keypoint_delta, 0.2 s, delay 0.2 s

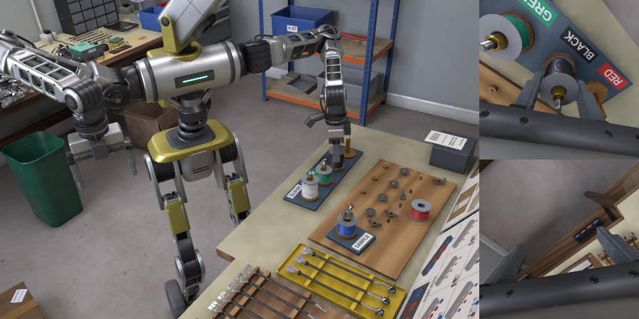R -347 577 805, 0 100 0, 92 0 40, 110. L 263 801 1176, 8 100 -2, 16 1 99, 50. Base. Camera 868, -4 56 83, 100 7 0

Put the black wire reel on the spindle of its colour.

R500500500 L500500500502500514498500486 B500500500
